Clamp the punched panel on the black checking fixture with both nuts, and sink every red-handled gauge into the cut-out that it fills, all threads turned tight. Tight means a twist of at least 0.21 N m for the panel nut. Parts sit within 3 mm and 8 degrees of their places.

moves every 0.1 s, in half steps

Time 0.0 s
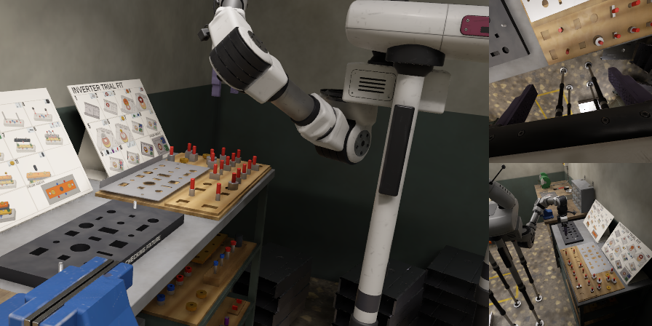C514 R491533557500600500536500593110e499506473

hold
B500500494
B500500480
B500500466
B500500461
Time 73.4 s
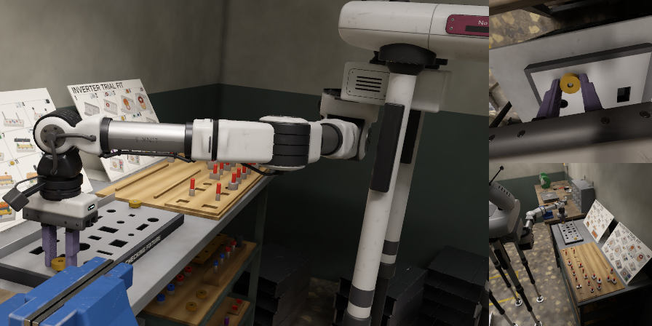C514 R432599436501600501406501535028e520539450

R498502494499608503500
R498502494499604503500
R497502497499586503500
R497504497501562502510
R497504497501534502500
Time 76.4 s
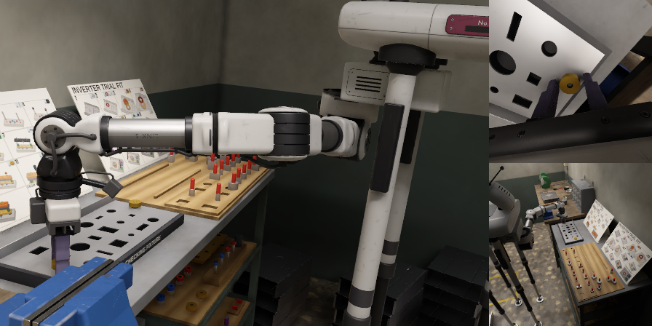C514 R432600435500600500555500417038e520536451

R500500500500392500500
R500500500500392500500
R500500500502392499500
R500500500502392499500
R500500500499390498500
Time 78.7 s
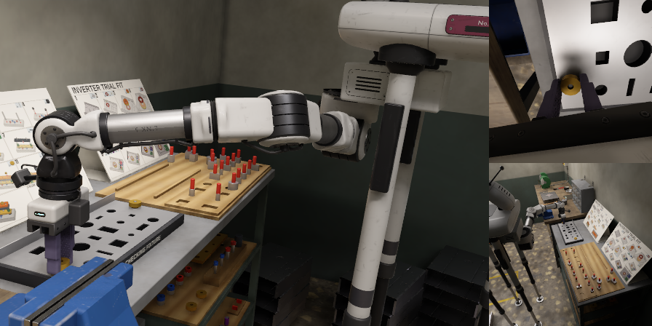C514 R431600435501600500518500598028e519530453

R499498498498544501500
R501498497498590501500
R501498497498608501500
R501498497498608501500
R499498498498608501500
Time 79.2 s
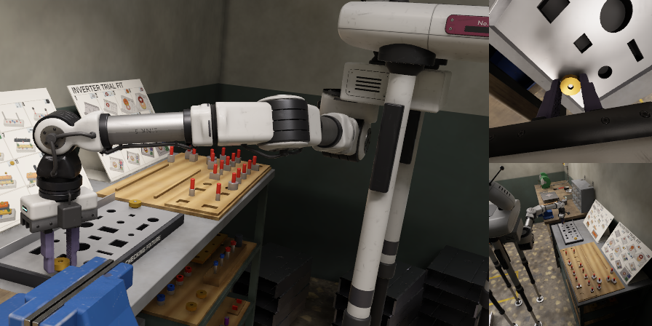C514 R432600435501600500578499563028e519531452

R499498496499608503500
R499498496501608502500
R499498496499608503500
R499498496499610503500
R499498496499610503500
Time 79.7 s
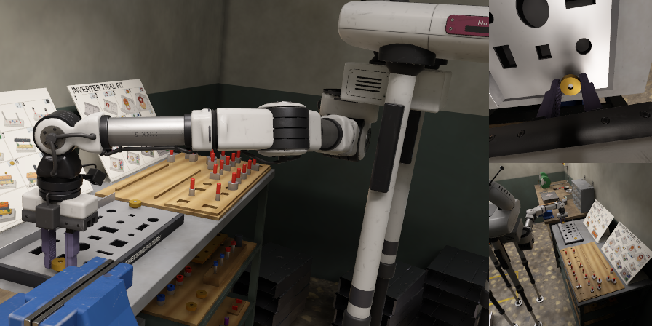C514 R432600436501600500598499479029e519534451

R499498496499608503500
R499498496499608503500
R499498496501608502500
R499498496501608502500
R497498497501608502500
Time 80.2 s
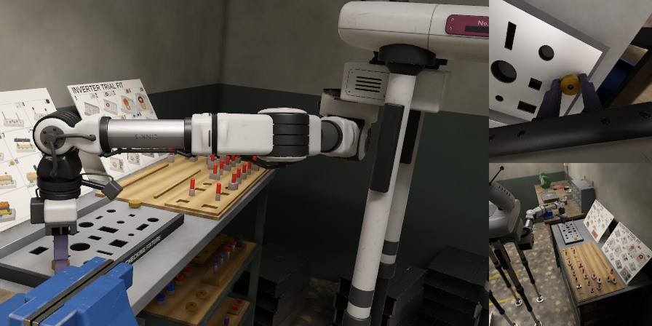C514 R432600435501600500527500404028e520536451

R497498497501608502500
R497498497501610502500
R497498497501610502500
R497498497501608502500
R497498499501608502500
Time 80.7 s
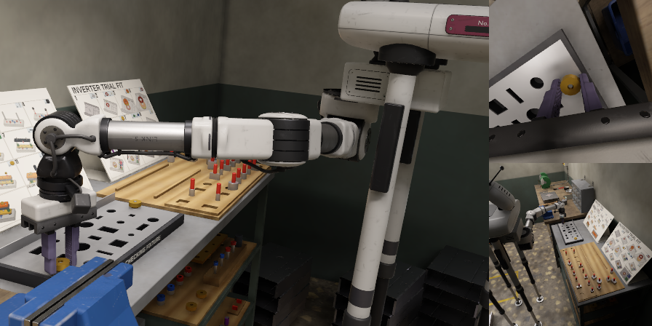C514 R432600435501600500434501425028e520538450

R497498499501608502500
R499498498501608502500
R499498498501610502500
R499498498500610500500
R499498498500608500500
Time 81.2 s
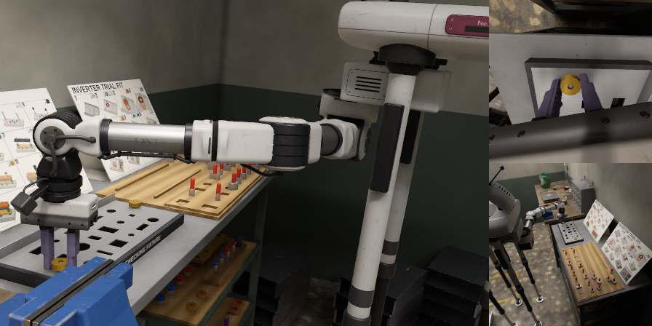C514 R432600435501600500401501515028e520539450

R499498498501608502500
R499498498499608503500
R499498498498606501500
R499498498500588500500
R499498498500562500510
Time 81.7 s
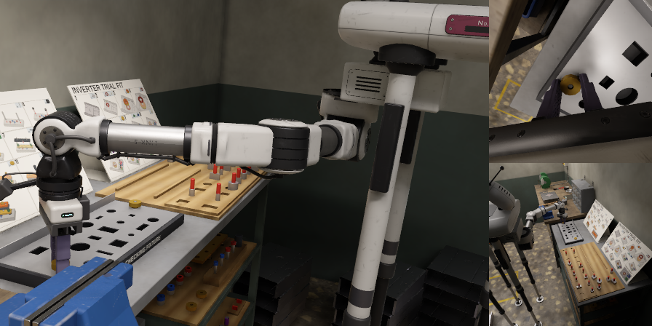C514 R431600435501600500453500588028e520541450

R501498497500534500500
hold
hold
hold
hold
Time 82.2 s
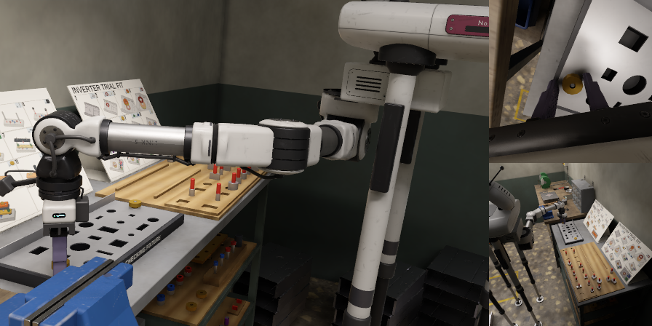C514 R432600435501600500467500594038e520541450

hold
hold
hold
R498500501500456500500
R498500501500412500500
R501500502500392500500
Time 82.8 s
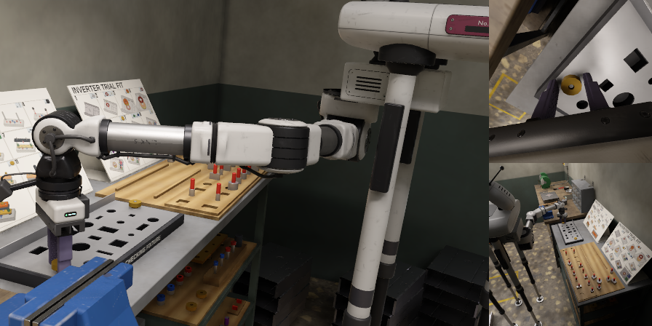C514 R431600435501600500432500573038e520540450

R501500502500392500500
R500500500500392500500
R499500498500392500500
R500500500500392500500
R500500500500392500500
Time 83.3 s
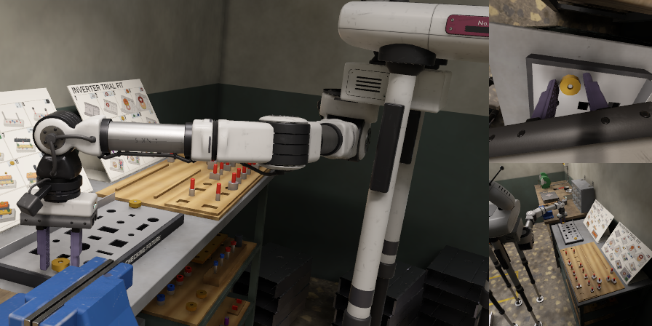C514 R432600435501600500400501493038e520539450

R500500500500390500500
R500500500500390500500
R500500500500392500500
R500500500500392500500
R500500500500392500500
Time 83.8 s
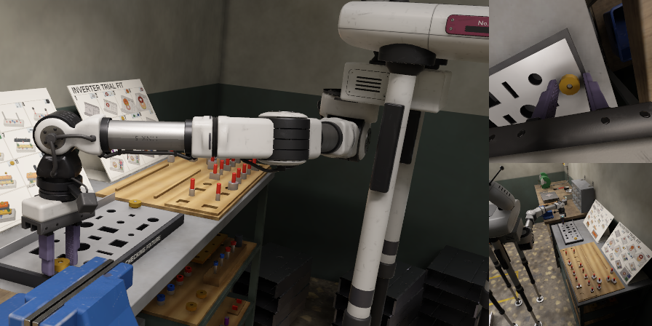C514 R432600435501600500461500408038e520537450

R500500500500392500500
R500500500500392500500
R500500500500392500500
R500500500500392500500
R500500500500392500500
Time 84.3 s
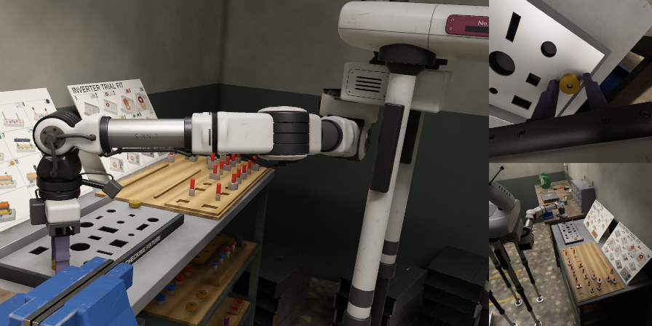C514 R432600435501600500555499417038e520535451

R500500500500390500500
R500500500500390500500e500498500
R500500500500392500500
R500500500500392500500
R500500500500392500500
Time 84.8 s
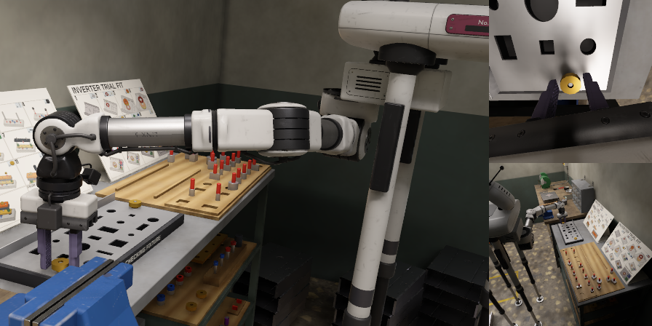C514 R432600435501600500600499501038e520534451

R500500500500392500500
R500500500500392500500
R501500502500392500500
R500500500500392500500
R500498500500394500500
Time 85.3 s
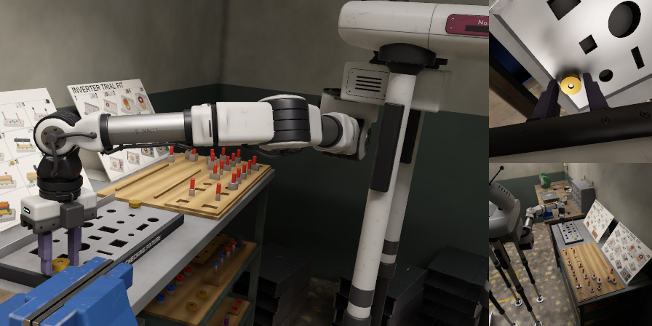C514 R432600435500600499554500584038e519531452

R500500500500412500500
R500500500502438499500
R500500500502466499500
hold
hold
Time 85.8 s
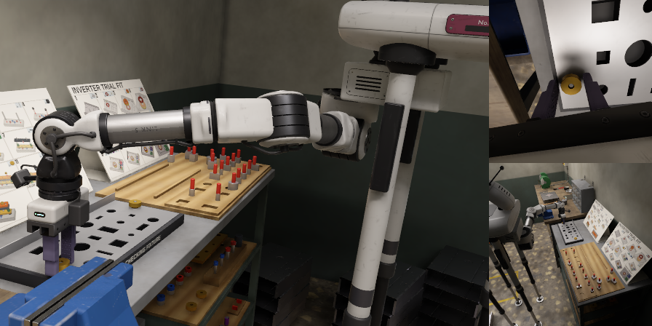C514 R432600435501600500518500598038e519530452

R500500500500502500462
hold
hold
hold
hold
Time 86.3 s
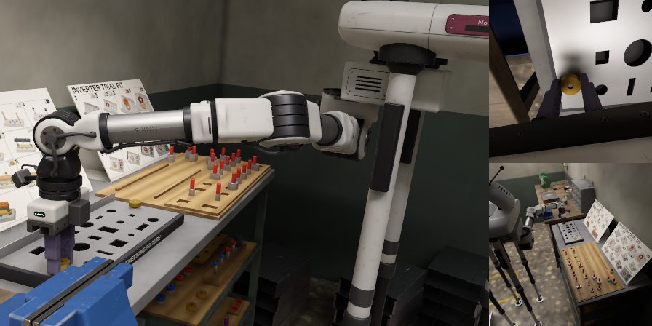C514 R432600435501600500518500598029e519530452

hold
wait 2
R499500498498542501500
R499500498498588501500
R499500498498608501500
R499500498499608503500
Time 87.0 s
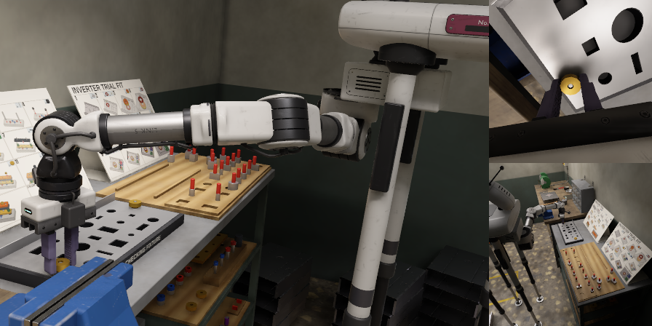C514 R432600435501600500563499577028e519531452

R499500498499608503500
R499500498499608503500
R499500496499608503500
R499500496499610503500
R499500496499610503500
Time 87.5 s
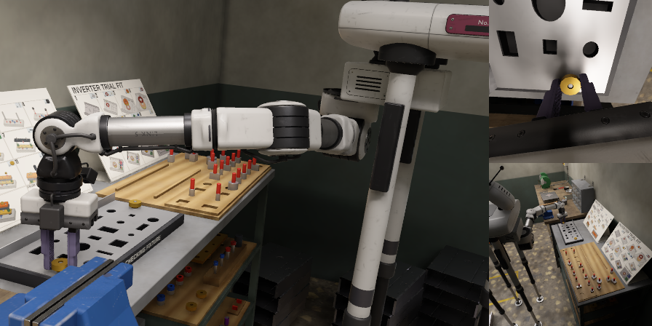C514 R432600435501600500599499489028e519534451

R499500496499608503500
R499500496499608503500
R499500496499608503500
R499500496501608502500
R499500496501608502500
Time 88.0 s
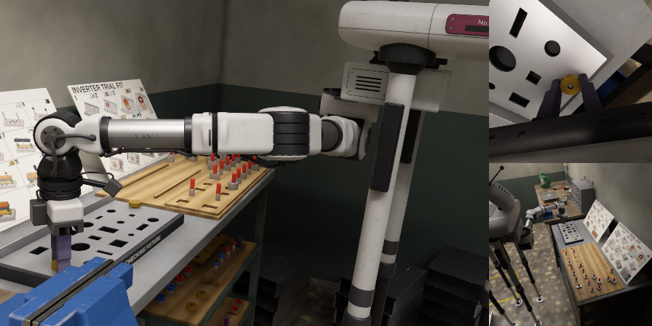C514 R432600435501600500554499416028e520536451

R499500496501608502500
R499500496501610502500
R499500498501610502500
R499500498501608502500
R499500498501608502500
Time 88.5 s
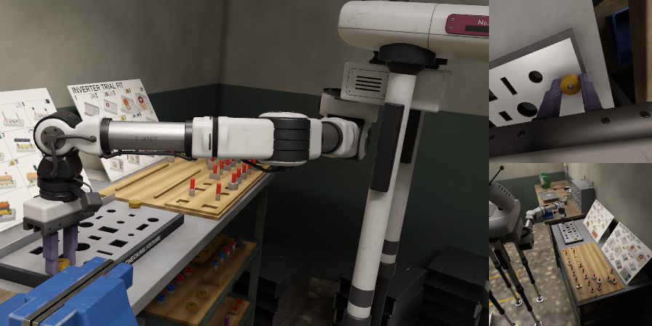C514 R432600435501600500450500413028e520538450

R499500498500608500500
R499500498498608501500
R499500498498608501500
R499500498500610500500
R499500498500610500500
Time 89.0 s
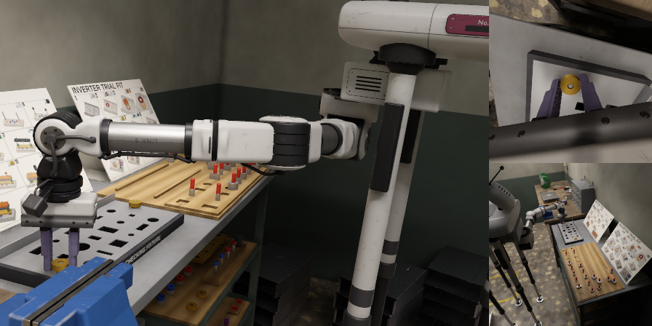C514 R432600435501600500401501484028e520539450

R499500498498608501500
R499500498499608503500
R499500498499608503500
R499500498498606501500
R499500498500588500500
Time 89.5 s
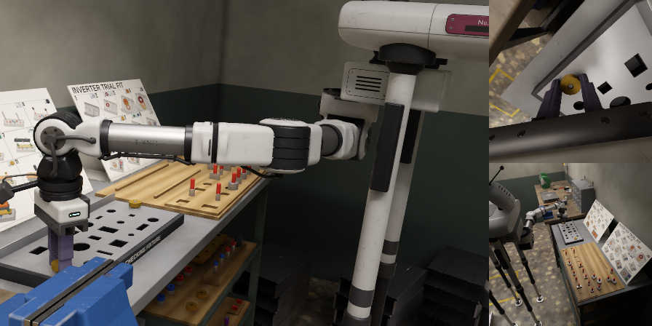C514 R432600435501600500440500580028e520540450

R499500498500564500510
R499500498500534500500
hold
hold
hold
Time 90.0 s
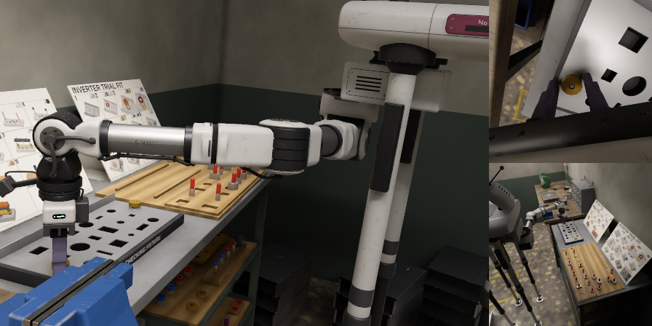C514 R432600435501600500467500594039e520541450

hold
hold
hold
R500498500500456500500
R500498500500412500500
R502500499500394500500
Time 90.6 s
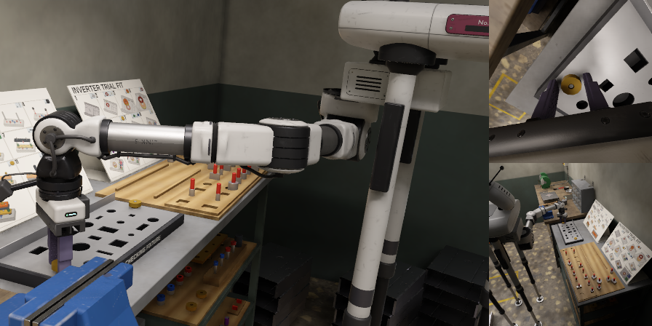C514 R431600435501600500432501573038e520540450

R500502500500392500500
R500500500500392500500
R500500500500392500500
R500500500500392500500
R500500500500390500500
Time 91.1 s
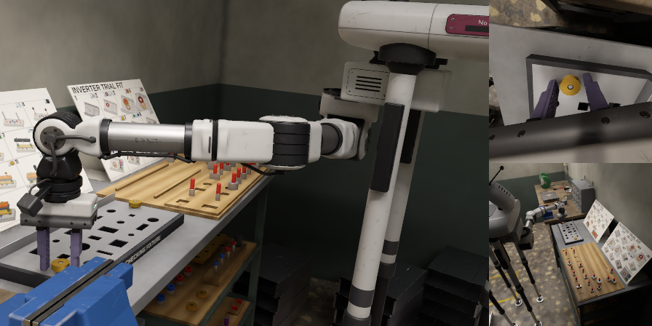C514 R432600435501600500400501493038e520539450

R500500500501390502500
R500500500501392502500
R500500500500392500500
R500500500502392499500
R500500500502392499500
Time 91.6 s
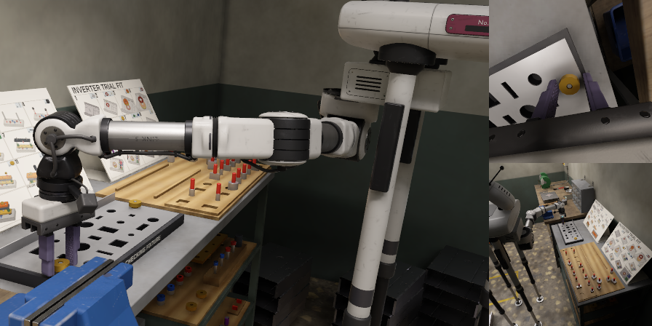C514 R432600435500600500460500408038e520537450

R500500500500392500500
R501500502500392500500
R501500502500392500500
R500498500500390500500e500500500
R500500500500390500500
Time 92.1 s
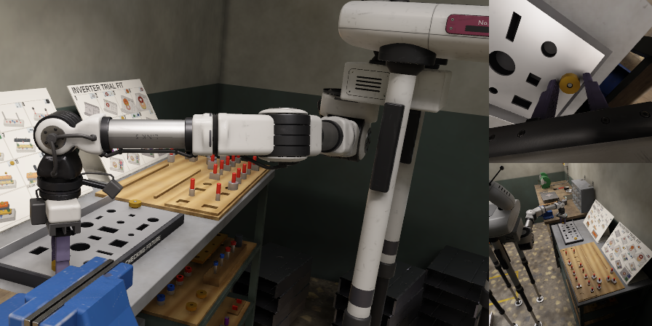C514 R432600435500600500556499417038e520536451

R500502500500392500500
R500500500500392500500
R500500500500392500500
R500500500500392500500
R498500501500392500500
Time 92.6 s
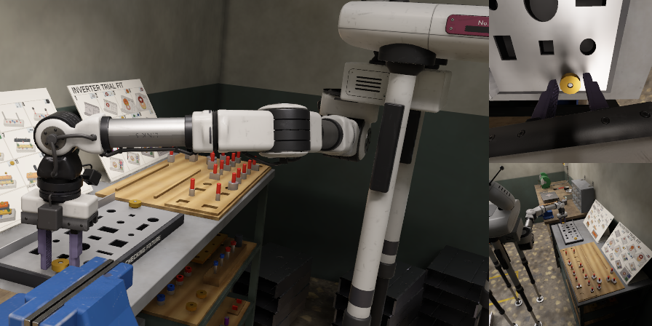C514 R432600435500600500600500501038e520534451

R500500500500392500500
R500500500500392500500
R500500500503392501500
R500500500502392499500
R502498499500394500500
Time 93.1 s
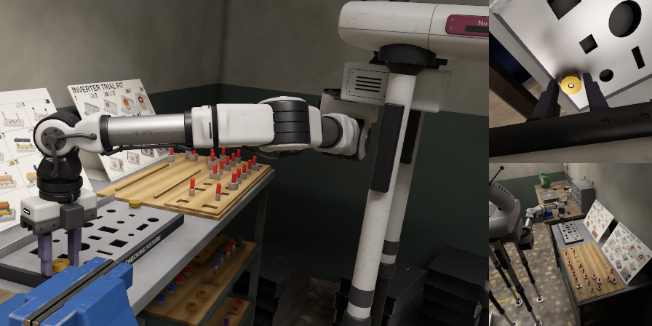C514 R432600435500600500554500584038e519532452

R500498500500412500500
R500500500500436500500
R500502500500466500500
hold
hold
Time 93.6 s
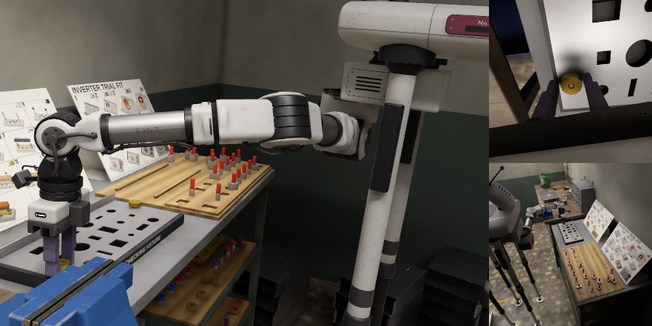C514 R432600435500600500518500598038e519530452

R500500500500500500462
hold
hold
hold
hold
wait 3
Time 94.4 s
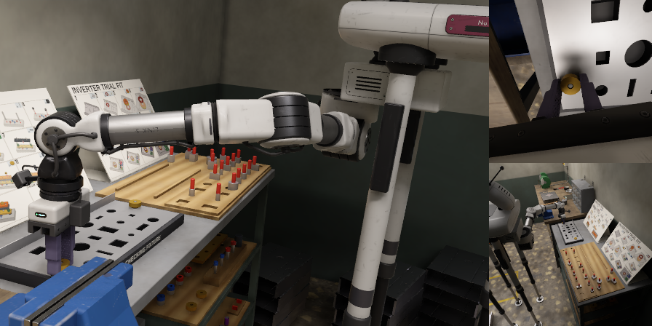C514 R432600435500600500518500598028e519530452

R499500498500544500500
R499500498500590500500
R499500498500608500500
R499500498500610500500
R499500498498610501500
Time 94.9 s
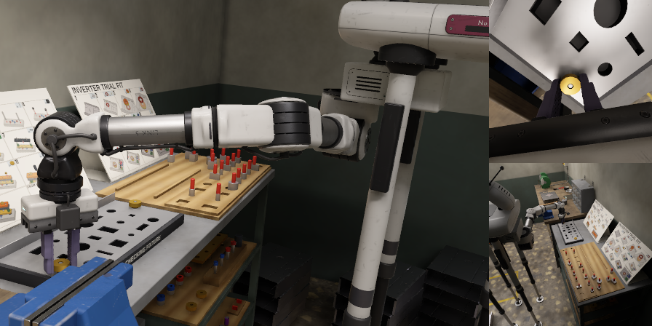C514 R432600435500600500583500556028e520532452

R499500498498610501500
R499500498498610501500
R499498498498608501500
R499498498498608501500
R499498498499608503500
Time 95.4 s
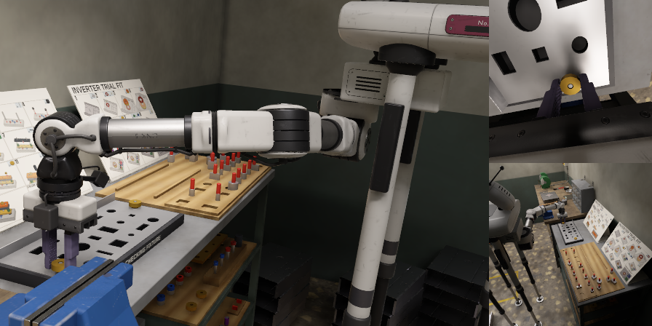C514 R432600435501600500592499460028e520534451

R499498498499608503500
R499498498500610500500
R499498498500610500500
R499498498501608502500
R499498498501608502500
